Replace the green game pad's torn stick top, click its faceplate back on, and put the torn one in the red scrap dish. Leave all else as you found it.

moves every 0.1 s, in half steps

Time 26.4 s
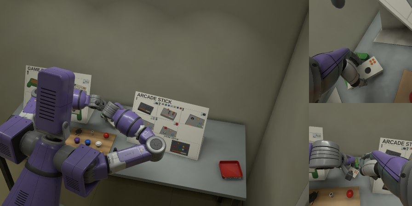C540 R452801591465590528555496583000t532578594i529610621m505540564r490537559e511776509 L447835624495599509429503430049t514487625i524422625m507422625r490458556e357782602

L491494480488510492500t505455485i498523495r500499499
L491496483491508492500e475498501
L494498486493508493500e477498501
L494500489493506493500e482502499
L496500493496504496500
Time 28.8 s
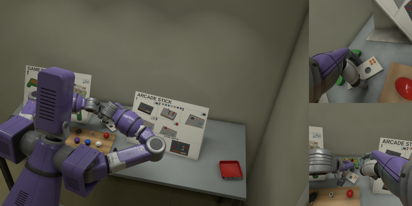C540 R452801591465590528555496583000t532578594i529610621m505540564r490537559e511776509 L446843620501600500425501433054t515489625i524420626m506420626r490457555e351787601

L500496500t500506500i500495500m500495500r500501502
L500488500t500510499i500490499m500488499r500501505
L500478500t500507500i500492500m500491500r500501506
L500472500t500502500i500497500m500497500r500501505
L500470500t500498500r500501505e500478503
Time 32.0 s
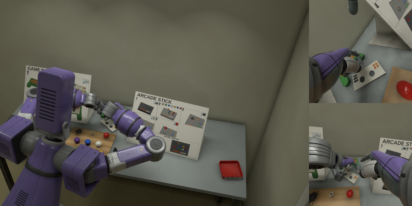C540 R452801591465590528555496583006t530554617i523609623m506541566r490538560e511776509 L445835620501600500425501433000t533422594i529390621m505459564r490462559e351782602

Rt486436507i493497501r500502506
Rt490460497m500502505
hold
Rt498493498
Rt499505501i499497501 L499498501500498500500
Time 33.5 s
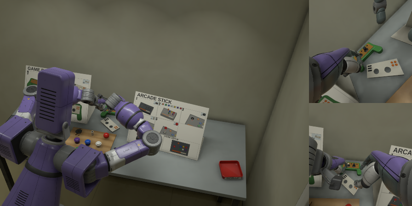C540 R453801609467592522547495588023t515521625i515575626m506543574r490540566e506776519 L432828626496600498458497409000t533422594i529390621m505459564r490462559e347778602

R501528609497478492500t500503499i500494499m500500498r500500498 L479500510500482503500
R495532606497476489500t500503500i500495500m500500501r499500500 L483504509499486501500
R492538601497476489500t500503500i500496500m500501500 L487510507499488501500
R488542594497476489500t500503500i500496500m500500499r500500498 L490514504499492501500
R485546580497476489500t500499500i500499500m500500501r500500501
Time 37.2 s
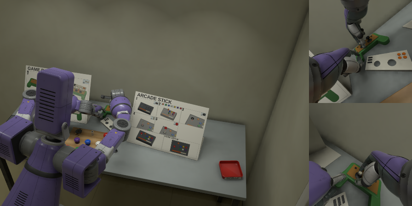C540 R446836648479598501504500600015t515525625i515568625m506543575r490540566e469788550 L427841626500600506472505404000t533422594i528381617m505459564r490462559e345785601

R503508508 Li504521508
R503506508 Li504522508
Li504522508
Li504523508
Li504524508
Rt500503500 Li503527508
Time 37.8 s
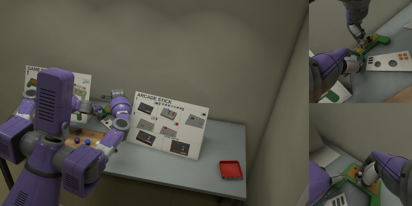C540 R446836649479598501504500600015t515525625i515568625m506543575r490540566e468788551 L427841627500600506473506404000t533422594i529382618m505459564r490462559e345785601

R502506504t500506500i500496500 Li502529508
Rt500506500 Li502530508
Rt500505500 Li502530508
Rt500500499i500496500 Li502531508
Rt500500499i500496500
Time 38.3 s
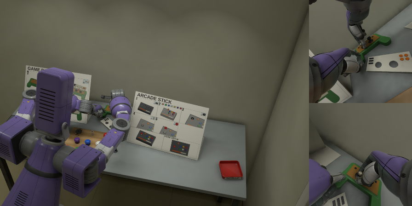C540 R446836649479598501504500600008t515530625i515563625m506543575r490540566e468788551 L427841627500600506473506404000t533422594i530385619m505459564r490462559e345784601

Ri500496500 Li501532508
Ri500496500 Li500533507
Rt500499500i501496500 Li500533507
Ri501496500 Li500534507
Ri501495500 Li500535507
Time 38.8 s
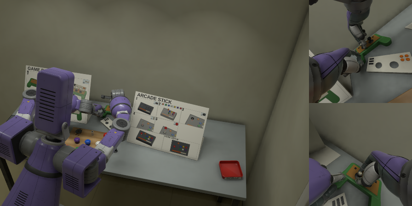C540 R446836649479598501504500600007t515529624i516558626m506543575r490540566e468788551 L427840627500600506473506404000t533422594i530386620m505459564r490462559e345784601

Rt500504499i500496498m500500499r500500499 Li499536507
Rt500507499i500494498m500500497r500501498
Rr500500497
Rt500506499i501493498m500500497r500500497 Li499536506
R501502501t500506498i501492497m500500497r500500497
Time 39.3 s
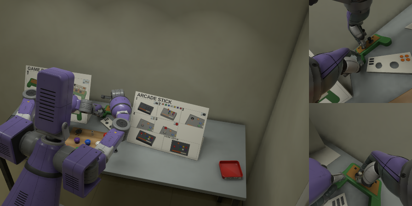C540 R446836649479598501504500600002t515533624i516557625m506543572r490540563e468788551 L427840628500600507473506404000t533422594i530386620m505459564r490462559e345784601

R501498501t501508498i502490497m500500497r500500497
R503494503t501508498i502488496m500500497r500500497 Li499536506
R502490504t501509498i502486495m500500497r500501497
R501488501t501510497i502486495m500500497
R501488501t501511497i503486495m500500497r500501498
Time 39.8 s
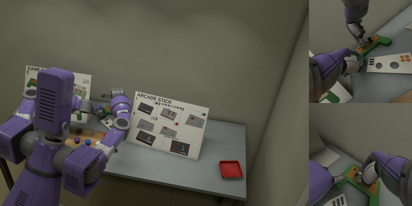C540 R446834649479598501504500600000t515534624i516556625m507544567r490541559e469787551 L427840628500600507473506404000t533422594i529387620m505459564r490462559e345784601

R503488503m500500497r500501498 L497536492
R502486504t501512496i502487495r500501498 L498520496
R502486504 L500508500
R501484501t502512496m500501498r500501499 L501496501
R500486500 L501484499i497528503
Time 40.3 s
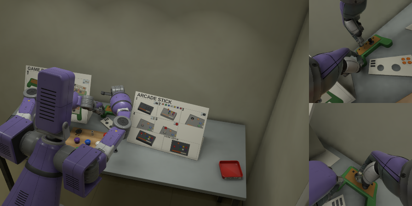C540 R447829649479598501504500600001t515534624i516555625m507544563r490543556e469785551 L427837629497600501472500404000t533422594i530411626m505459564r490462559e346783601

R500490500 L499476499i499515501
R499492501 L500468500i499501500
R500494500 L500466500i502481498e504476501
L500478500i500477497
Li499480496
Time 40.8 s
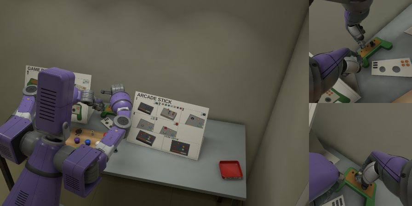C540 R447828649479598501504500600001t516534624i516555625m507545563r490543556e469784551 L427831629495600498471496404000t532423595i531402625m505459564r490462559e347778602

L500500500i498490497
Li499495498
Li500497499
hold
R500500500
R498498496
hold
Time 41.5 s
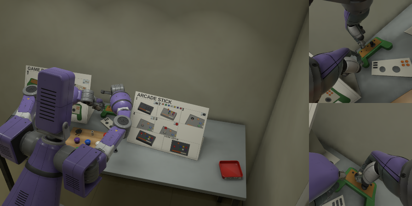C540 R446828649479598501504500600001t516534624i516555625m507545563r490543556e470784551 L427831629494600497471496404000t532422594i529390622m505459564r490462559e347778602

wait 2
Lt500500501
Lt500509511i497500501m500500501
Lt495537528i492502502m501500504r500500502
Lt489565530i490504502m501499506r500499504
Lt486576518i491504501m501497508r500498506
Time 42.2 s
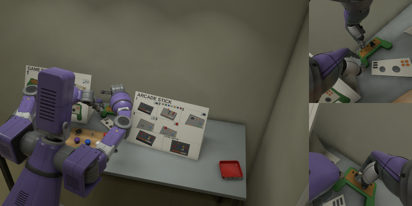C540 R446828649479598501504500600001t516534624i516555625m507545563r490543556e470784551 L427831629494600497471496404001t531441614i524390623m506459567r490462560e347778602

Lt486559503i493503501m500497507r500498506
Lm500498504
hold
hold
hold
hold
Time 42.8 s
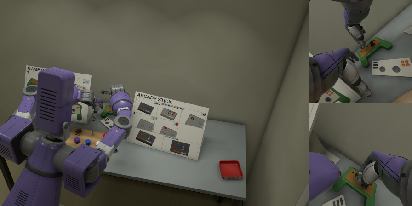C540 R446828649479598501504500600001t516534624i516555625m507545563r490543556e470784551 L427831629494600497471496404071t515512623i515395624m506456574r490460566e347778602

R501482490 Lt500497501i500509502
R504464479 Lt500491501i500514501
R510456460 Lt500489501i500516501
R513458440 Lt500488500i500512500
R518462420499502501500 Lt500489500i500512500
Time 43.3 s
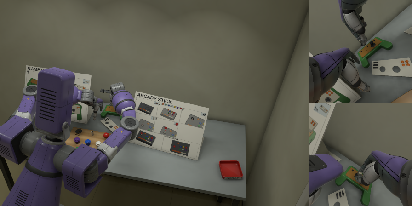C540 R448819641480598501504500600001t516534624i516555625m507545563r490543556e481781545 L427831629494600497471496404051t515501624i515412625m506456574r490460566e347778602

R523466409 Lt500488500i500512500
R527472402499502501500 Lt500487500i500505500
R530478396 L501500499t500498500
R531484395 L512498484500502500500t500490500i501511499m500500499r500499499
R533486396499502501500 L525494465500504500500t500501500i500502500m500500501
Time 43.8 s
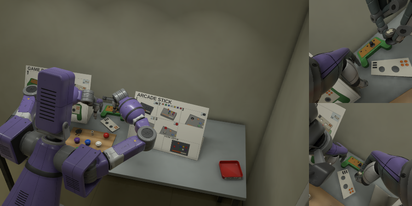C540 R455812614479598502506499600001t516534624i516555625m507545563r490543556e502779525 L428831627494600497471496404034t515488625i515422625m506456574r490460566e347778602

R536488399 L534492447501506501500t500497500i500501500m500500501
R539490399497502500500 L541492434503508500500t500499500m500500501r500500501
R543494397 L546492420503510500500t500497500e551492499
R546498400497502500500 L550494410501510501500e558490497
R551500403 L552494405501510501500e566494494
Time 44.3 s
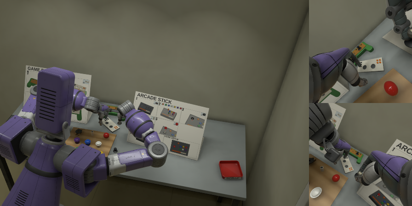C540 R464810590479598503509499600001t516534624i516555625m507545563r490543556e514778499 L438829611494600500465497406029t515484625i515424625m506456575r490459566e359777602

R556502404499502501500 L551496400501510501500e572498491
R559504412499502501500 L549498403501510501500e572500488
R559508424499502501500 L542500413501508501500e570500484
R559510438499504501500 L536502419503508500500
R561512450 L534504424503508500500
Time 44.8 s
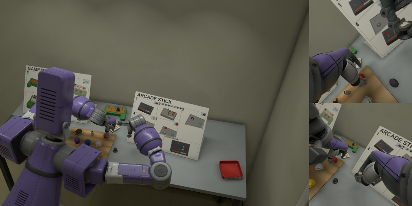C540 R480811565479598503512499599001t516534624i516555625m507545563r490543556e516778471 L451828584493600503456499410028t515483625i515424625m506456575r490459566e377777598

R559518465499502499500 L528508433500506500500
R553520479499502499500 L524508443500504500500
R544520492 L517512453501504501500
R538520501500502500500 L515514461500504500500
R527522504 L511516474e518504490
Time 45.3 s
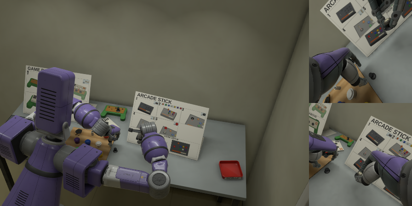C540 R494816560479598503513500599001t516534624i516555625m507545563r490543556e515779461 L457831569493600504452500412028t515483625i515424625m506456575r490459566e389779593

R514518505500502500500 L507516484500502500500
R507510504 L503512491
L500506497
R500500500
hold
hold
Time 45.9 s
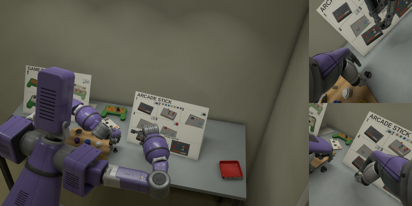C540 R496819561479598503514500599001t516534624i516555625m507545563r490543556e515779461 L458833567493600504451500413028t515483625i515424625m506456575r490459566e391780592

hold
hold
R500498500
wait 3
L503512500t500495500i500505500
L503522500
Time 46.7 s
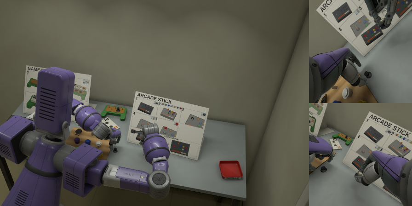C540 R496818561479598503514500599001t516534624i516555625m507545563r490543556e515779461 L458834567493600504451500413027t515483625i515424625m506456575r490459566e391780592

L503526500t500495500
L503524500t500495500i500505500
L501522499t500496500
L500516500t500495500i500505500
L500508500t500495500i500505500
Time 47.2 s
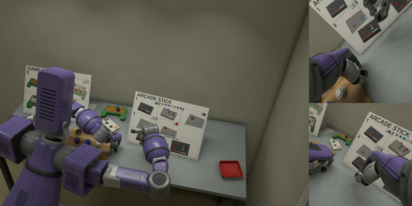C540 R496819561479598503514500599001t516534624i516555625m507545563r490543556e515779461 L459840567493600504451500413017t515476625i515431625m506457575r490459566e391784591

Lt500495500i500505500
Lt500495500i500505500
Lt500495500i500505500
Lt499495500i500505500
Lt499495500i500505500
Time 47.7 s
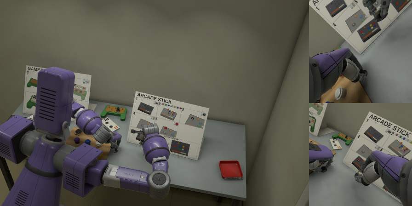C540 R496819561479598503514500599001t516534624i516555625m507545563r490543556e515779461 L459840567493600504451500413006t515468625i516438626m506457575r490459566e391784591

Lt500498499i500502499
Lt501493498i501507498m500500498r500500499
Lt502488496i502512496m500500497r500500497
Lt502485495i503514495
Li502513495m500500497r500500497
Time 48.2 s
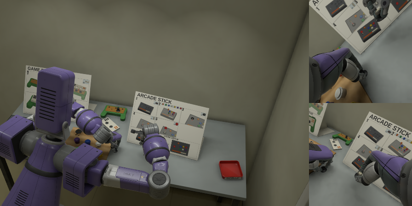C540 R496819561479598503514500599001t516534624i516555625m507545563r490543556e515779461 L459840567493600504451500413003t515467624i516440625m506456572r490459564e391784591

Lt501485495i502514495m500500497r500500497
L500498500m500500497r500500497
L500484500m500500497r500500497
L499468504
L498456520m500500497r500499497e488470510
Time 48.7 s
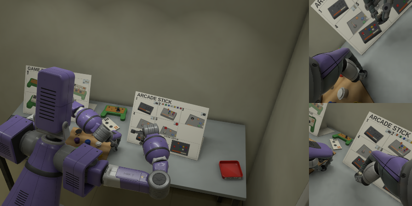C540 R496819561479598503514500599001t516534624i516555625m507545563r490543556e515779461 L458837567493600504451500413003t515466624i516440625m506456568r490459560e391783592

L495454540499502501500e474466516
L492456567499506501500t502486496m500500497r500499497e452468524
L486462587500508500500e438474527
L484468601500510500500m500500497r500499498e430480527
L484474606500510500500e433486521
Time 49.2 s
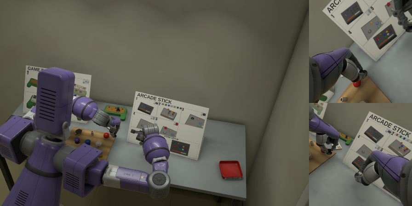C540 R496819561479598503514500599001t516534624i516555625m507545563r490543556e515779461 L456826586493600504447500415003t515466624i516440625m507456565r490458556e378775598

L484478609500510500500e437490517
L481482612500510500500e440496514
L481488612501510499500e449498510
L481492609501510499500e458498507
L481496607500512500500
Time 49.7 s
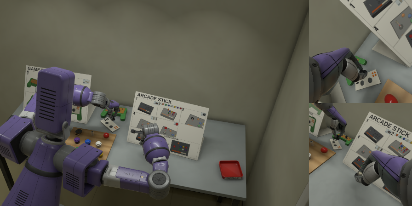C540 R496818561479598503514500599001t516534624i516555625m507545563r490543556e515779461 L451822616493600505439499421003t515466624i516440625m507456563r490457556e364773601

L481500601500510500500
L484502592501510499500
L484508584501508499500
L488512571501508499500
L490516562501506499500
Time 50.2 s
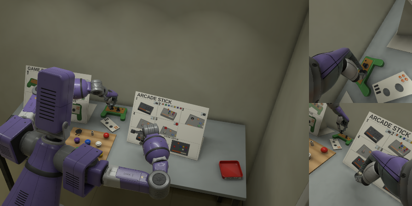C540 R496819561479598503514500599001t516534624i516555625m507545563r490543556e515779461 L447823639494600505432499427003t515466624i516440625m507456563r490457556e360776601

L491520550500506500500
L492522537
L495522523503502500500
L497520511e500504500
L499514504
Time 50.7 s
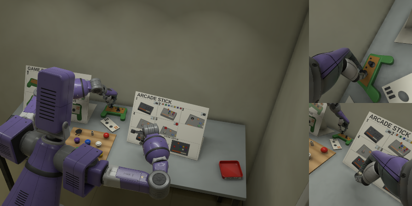C540 R496819561479598503514500599001t516534624i516555625m507545563r490543556e515779461 L446829648494600506430500429003t515466624i516440625m507456563r490457556e361779601

hold
hold
hold
L500502500
L503504497
L504504496
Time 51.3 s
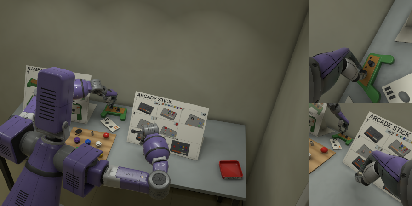C540 R496819561479598503514500599001t516534624i516555625m507545563r490543556e515779461 L446830648494600506430500429003t515466624i516440625m507456563r490457556e361780601

L504508496
L501510499
L501512501
L501512501
L500512500
